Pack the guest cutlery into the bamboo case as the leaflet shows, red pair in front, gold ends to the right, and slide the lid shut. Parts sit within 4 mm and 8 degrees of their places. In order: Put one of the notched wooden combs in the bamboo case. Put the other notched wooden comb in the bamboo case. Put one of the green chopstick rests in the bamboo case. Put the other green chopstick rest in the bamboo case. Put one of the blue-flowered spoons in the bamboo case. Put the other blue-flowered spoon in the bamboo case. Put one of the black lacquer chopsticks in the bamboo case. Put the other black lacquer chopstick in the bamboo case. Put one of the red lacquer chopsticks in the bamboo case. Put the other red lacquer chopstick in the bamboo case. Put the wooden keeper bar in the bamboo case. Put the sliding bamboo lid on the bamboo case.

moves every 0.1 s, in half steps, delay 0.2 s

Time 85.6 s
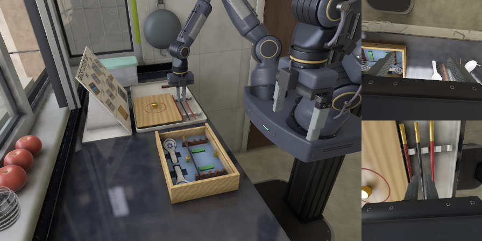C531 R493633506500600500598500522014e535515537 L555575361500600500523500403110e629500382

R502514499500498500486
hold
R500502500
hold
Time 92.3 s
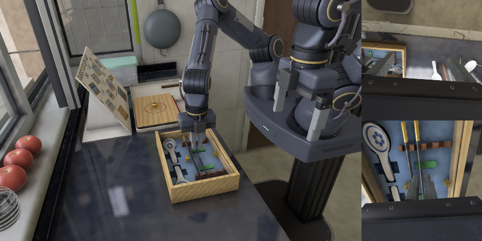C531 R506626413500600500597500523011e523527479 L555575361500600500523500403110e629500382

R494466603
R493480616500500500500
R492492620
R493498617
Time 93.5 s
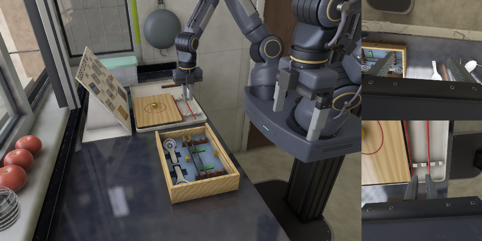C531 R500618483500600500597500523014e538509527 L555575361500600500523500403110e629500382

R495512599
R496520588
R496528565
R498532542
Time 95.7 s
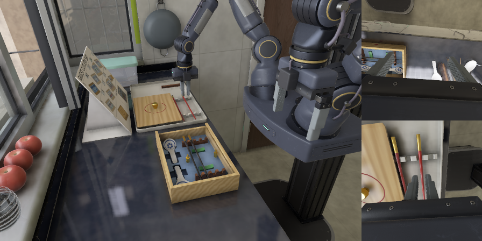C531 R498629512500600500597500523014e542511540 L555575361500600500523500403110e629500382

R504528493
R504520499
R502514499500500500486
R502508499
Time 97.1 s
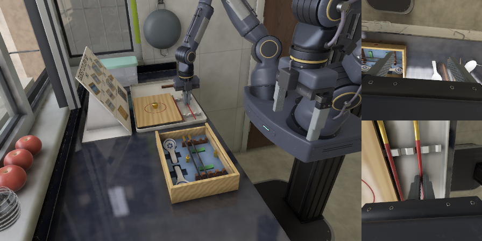C531 R499638508500600500598500522005e534515537 L555575361500600500523500403110e629500382

R501432489
R504432462
R509444433
R512460404e491494473
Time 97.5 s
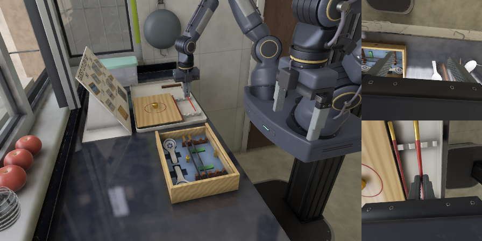C531 R500625506500600500598500522005e542510537 L555575361500600500523500403110e629500382

R515478384
R515490376
R517496376
R516498380
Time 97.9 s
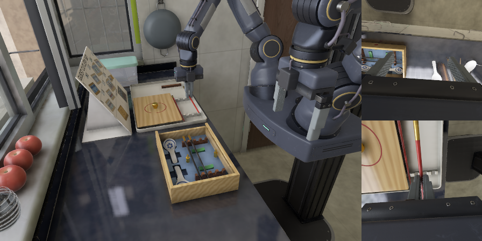C531 R502618483500600501598499522005e541508531 L555575361500600500523500403110e629500382

R516500380
R517500376
R516498380
R516500380
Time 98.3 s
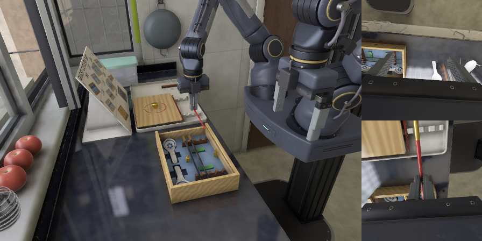C531 R506618452501600501598499522005e530513510 L555575361500600500523500403110e629500382

R517502382
R515506391
R513508408
R510514427
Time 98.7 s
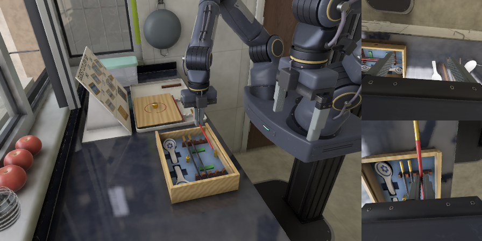C531 R509619429501600501598499522005e526517495 L555575361500600500523500403110e629500382

R508518444498498501500
R505518470
R503514489
R501508498
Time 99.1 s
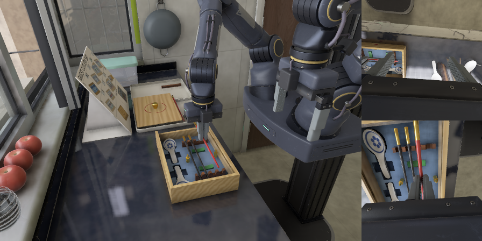C531 R511622414501600501597499523005e525524481 L555575361500600500523500403110e629500382

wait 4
R501498504
hold
R501498504
hold
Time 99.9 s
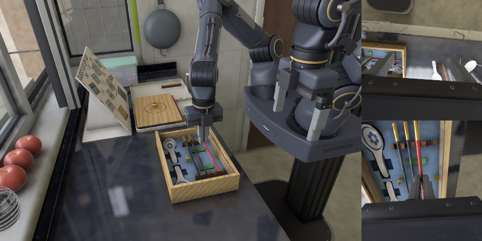C531 R511624413500600500597500523005e525525479 L555575361500600500523500403110e629500382

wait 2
R501508502
R502520501
R502530501499500502500
R501534502
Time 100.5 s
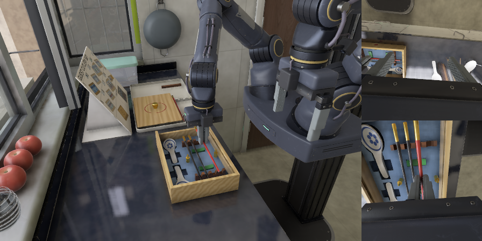C531 R511626413501600500597499523005e524526478 L555575361500600500523500403110e629500382

R502530501
R502522501
R501516504
R501512504500500500510
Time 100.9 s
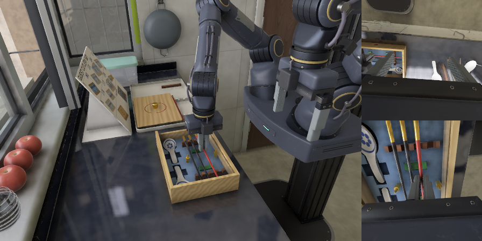C531 R511632413500600500597501523005e524528477 L555575361500600500523500403110e629500382

R501506502500500500506
R501502502
hold
hold
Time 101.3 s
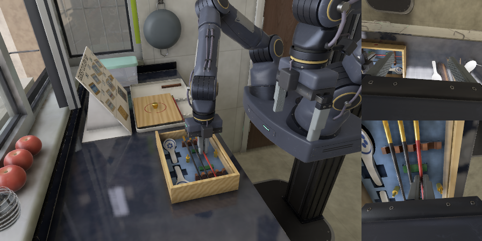C531 R511635413500600500597500523008e523530476 L555575361500600500523500403110e629500382

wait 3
R502486501
R501470502
R499450511
R496438524e506470538
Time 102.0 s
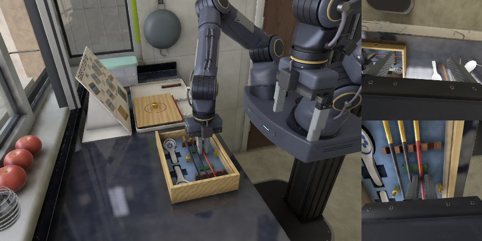C531 R511633413500600500597500523011e524528477 L555575361500600500523500403110e629500382

R488440557e504464563
R478454590500500500503e505462583
R474472612
R470484624
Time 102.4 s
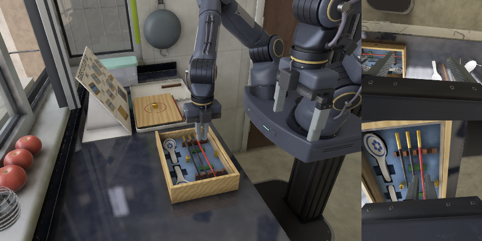C531 R509622419499600500597501523011e525522485 L555575361500600500523500403110e629500382

R469494628
R469498626
R469500628
R471498625
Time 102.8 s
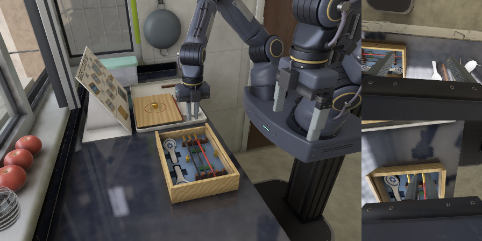C531 R503618445499600499597501523014e527515506 L555575361500600500523500403110e629500382

R471498625
R468500624502500499500
R469502626
R470504622
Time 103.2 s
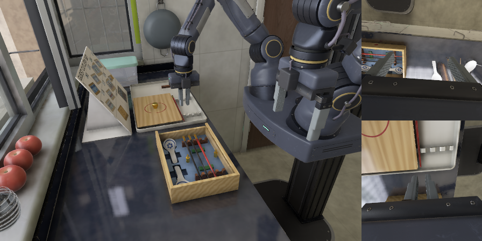C531 R495618476499600499597501523014e534512527 L555575361500600500523500403110e629500382

R474510612
R478518597
R484526572
R488532551
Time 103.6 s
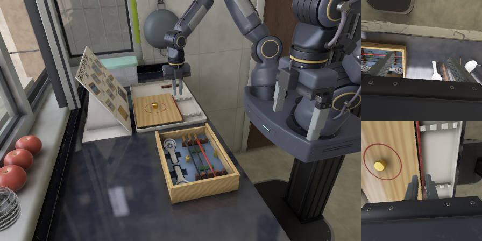C531 R489619499500600500597500523014e538512536 L555575361500600500523500403110e629500382

R495530528
R499522511
hold
R502502499
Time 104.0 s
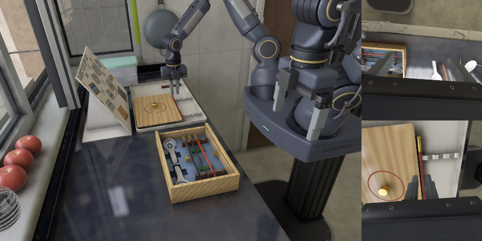C531 R486626511500600500597500523014e537515540 L555575361500600500523500403110e629500382

hold
hold
hold
hold
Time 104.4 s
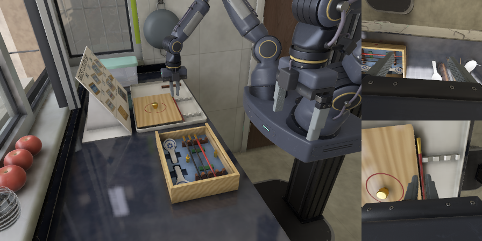C531 R486627511500600500597500523014e536515540 L555575361500600500523500403110e629500382

R502498499
R501498498
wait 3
R508506492
R516512483500502500500
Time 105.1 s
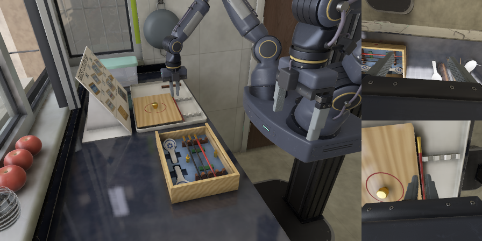C531 R486627511500600500597500523014e536515539 L555575361500600500523500403110e629500382

R521518478
R521522476
R514526484
R506526492
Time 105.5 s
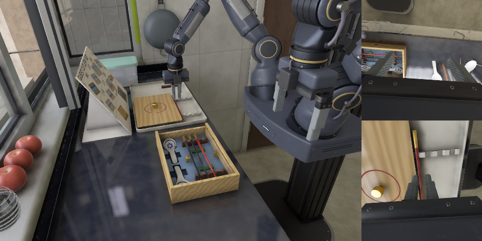C531 R488630508500600500598500522014e535515538 L555575361500600500523500403110e629500382

R495516497
R487506497
R487502497
R491504498
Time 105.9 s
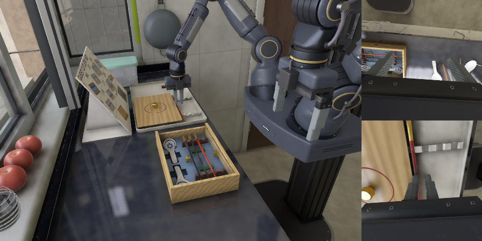C531 R489635505500600500598500522014e531518536 L555575361500600500523500403110e629500382

R494508500
R500512500500500500486
R502508501
R502504501
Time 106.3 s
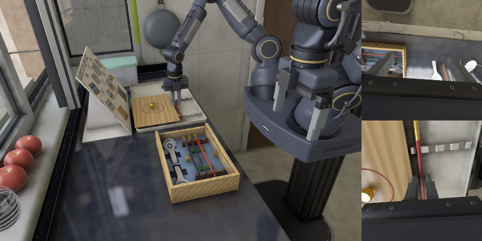C531 R487636505500600500598500522014e529519536 L555575361500600500523500403110e629500382

hold
hold
hold
hold
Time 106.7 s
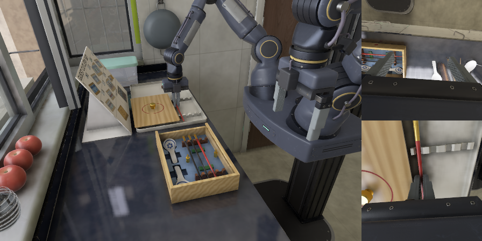C531 R487638505500600500598500522005e528520536 L555575361500600500523500403110e629500382

R502488499
R502470499
R503448497e528478511
R504432493
R512432466
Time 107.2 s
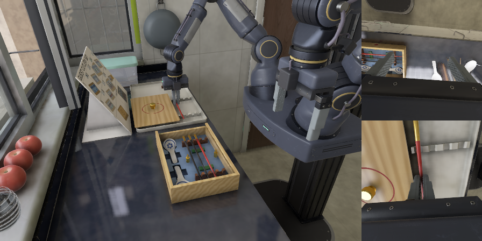C531 R487633505500600500598500522005e530519536 L555575361500600500523500403110e629500382

R522442434
R532460407
R535476390
R540490382
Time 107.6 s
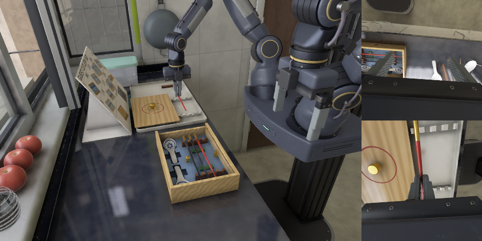C531 R490620495500600500598500522005e537512535 L555575361500600500523500403110e629500382

R541496382
R540498384
R539498380
R538500385
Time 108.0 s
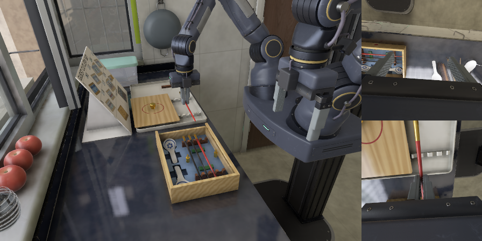C531 R499618469500600501598500522005e533511523 L555575361500600500523500403110e629500382

R539500382
R540500384
R539502388
R537504395
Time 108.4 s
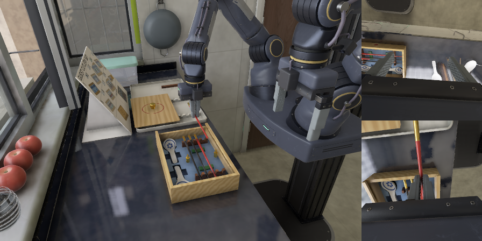C531 R507618442500600501598500522005e528514505 L555575361500600500523500403110e629500382

R529508412
R523514430498498501500
R519520447
R511518472
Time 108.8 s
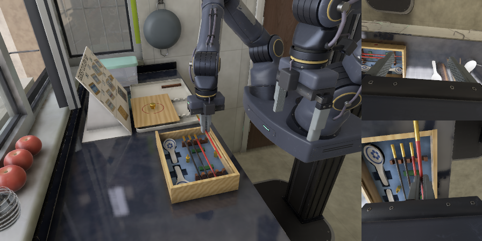C531 R514620421500600501597500522005e527519487 L555575361500600500523500403110e629500382

R505514488
R501508498
hold
hold
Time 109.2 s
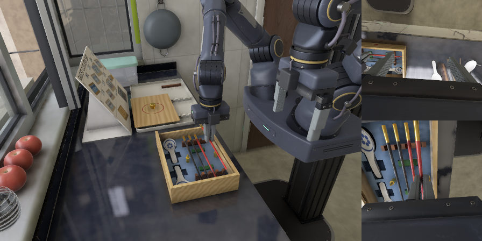C531 R516624414500600500597500523005e527522480 L555575361500600500523500403110e629500382

hold
hold
hold
R502498506
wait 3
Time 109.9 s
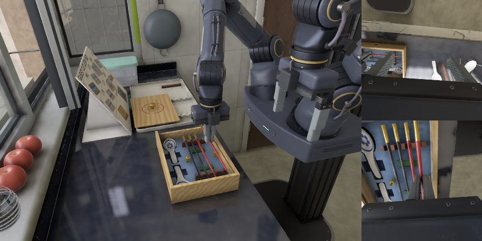C531 R516624415500600500597500523005e527523480 L555575361500600500523500403110e629500382

R501508502e492510500
R502520501
R502530501
R502534501
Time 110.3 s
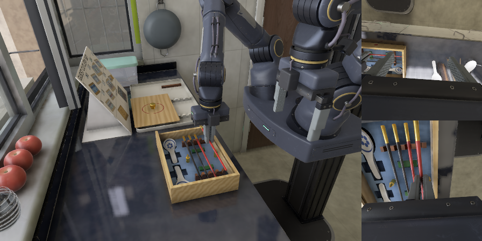C531 R516625415500600500597500523005e526523480 L555575361500600500523500403110e629500382

R502530501
R502522501
R502516501
R501512502500500500510
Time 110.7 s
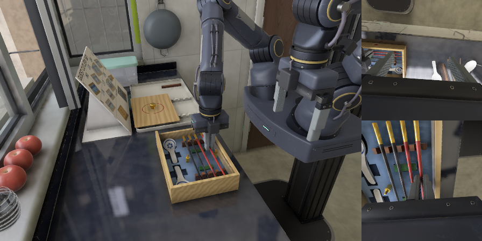C531 R516632415500600500597500523005e524527477 L555575361500600500523500403110e629500382

R501506502500500500506
R501502502
hold
hold
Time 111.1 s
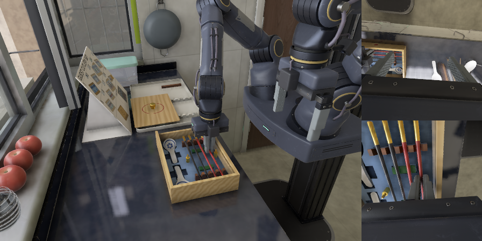C531 R516635415500600500597500523008e524528476 L555575361500600500523500403110e629500382

hold
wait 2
R502486501
R501470504
R500450508
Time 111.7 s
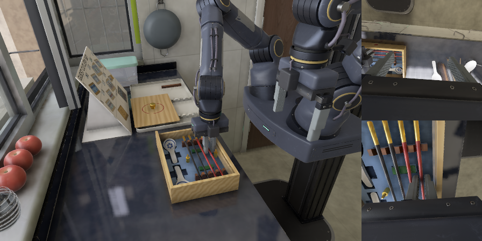C531 R516635415500600501597500523011e524528476 L555575361500600500523500403110e629500382

R497438521500502500500
R487440555500510500500
R480454588500520500521
R473472610500528500500
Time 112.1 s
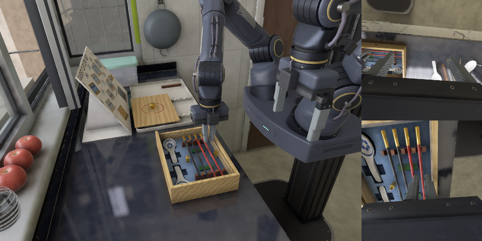C531 R515624418500600500598500521011e526523481 L555575361500600500523500403110e629500382

R472484623500534500500
R471494627500538500500
R472498623500538500500
R472498623500540500500
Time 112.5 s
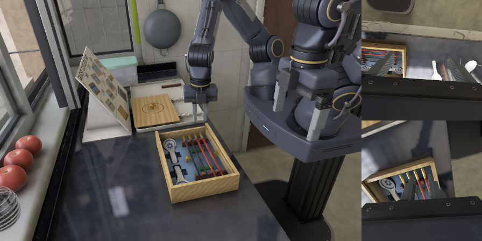C531 R509618446500600500600500495032e531512504 L555575361500600500523500403110e629500382

R471498625500542500500
R471500627502542499500
R471500625502540499500
R473498625500540500500
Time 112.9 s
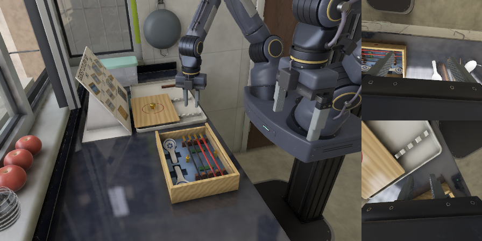C531 R503618469500600500595500468032e536508516 L555575361500600500523500403110e629500382

R472498623500540500500
R470498624500542500500
R472498621502540499500
R472500621502540499500
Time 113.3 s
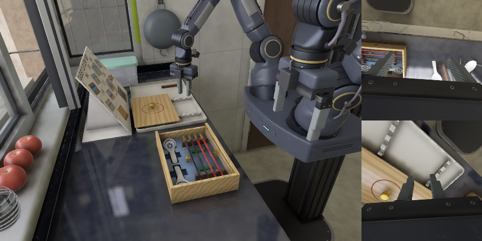C531 R496618497500600500580500440032e543506529 L555575361500600500523500403110e629500382

R472500623501542502500
R472498623501540502500
R472498623500540500500
R472502621502536499500
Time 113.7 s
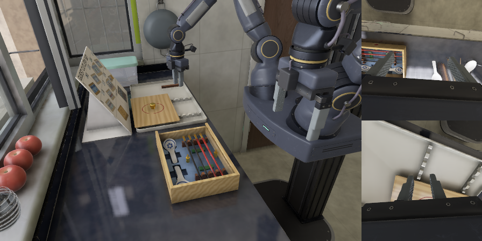C531 R489618524500600500557500418032e546507536 L555575361500600500523500403110e629500382

R473504617502532499500e484524533
R476510607500530500500
R479518594501526502500
R485526570501518502500
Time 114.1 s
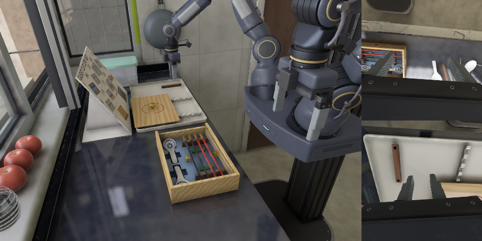C531 R482619553501600500531499405032e543512544 L555575361500600500523500403110e629500382

R490532548
R495528528502502499500
R501520510
hold
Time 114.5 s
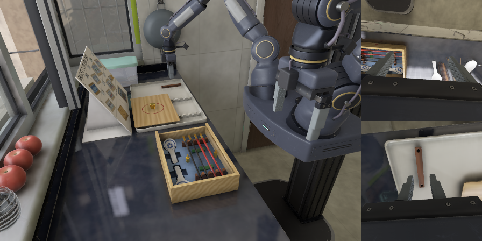C531 R479625565500600499523499403032e539517548 L555575361500600500523500403110e629500382

R502502499
hold
hold
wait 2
R503498497
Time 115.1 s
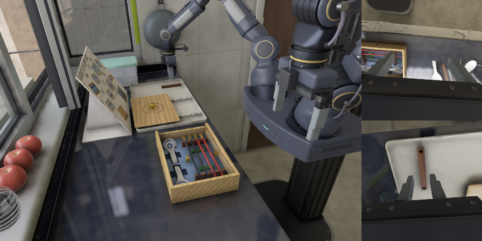C531 R479627565501600500523500403032e537519548 L555575361500600500523500403110e629500382

hold
R503498497
hold
hold
hold
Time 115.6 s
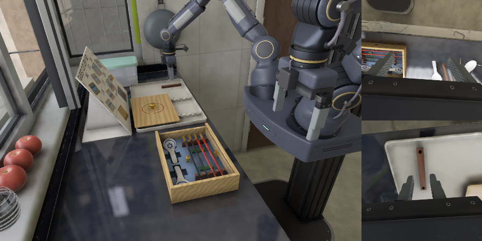C531 R479627565500600500523500403032e537519548 L555575361500600500523500403110e629500382

R500506500
R500516500
R500532500499502502500
R502540499
R502536499
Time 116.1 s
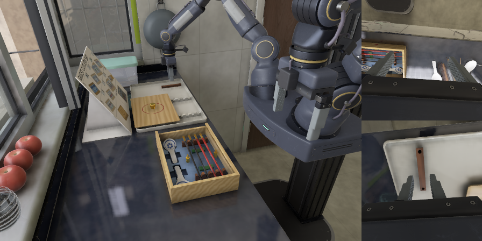C531 R479629565500600500523500403032e537520548 L555575361500600500523500403110e629500382

R502526499
R502518499
R502512499500500500468
R502506499
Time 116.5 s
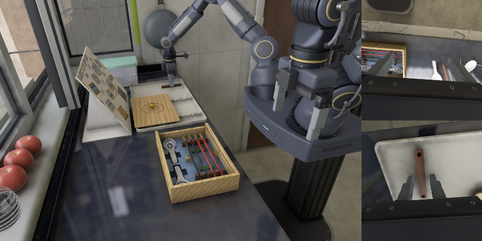C531 R479638565500600500522500402032e533524550 L555575361500600500523500403110e629500382

hold
hold
R502500499
hold
